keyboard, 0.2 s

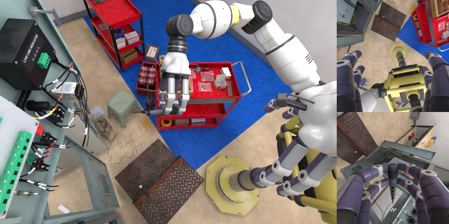R 57 670 356, -5 64 -77, 22 -74 -63, 23, tips 30 -24 234, 29 25 234, -29 25 234, -29 -25 234. L 340 458 141, 0 100 0, 36 0 93, 202, tips 29 117 235, 29 -117 235, -29 -117 235, -29 117 235. Camera 1960, 6 89 45, 100 -7 0

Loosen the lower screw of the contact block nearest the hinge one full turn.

R> a15 r18 s41 k3 e2 l1 x15
